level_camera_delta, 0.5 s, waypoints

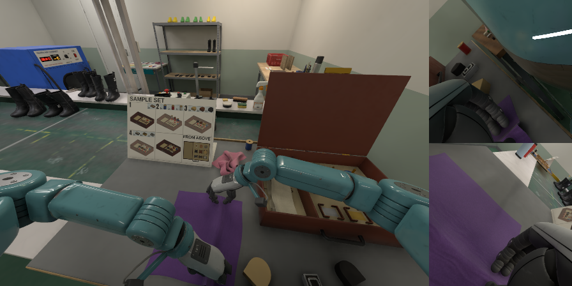R 26 475 285, -1 100 1, -98 -1 21, 17, tips 16 35 122, 21 64 123, 4 71 124. L -15 475 89, 1 100 0, -98 1 21, 17, tips 16 -36 122, 21 -68 125, 4 -68 124. Base. Head 0 37. Camera 489, 0 60 80, 100 0 0

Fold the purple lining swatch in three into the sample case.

R502505500499500499503t500498502i500500502m500498501 L498504501500500501493t499500501i500507500m500505500 B500500500 E500500
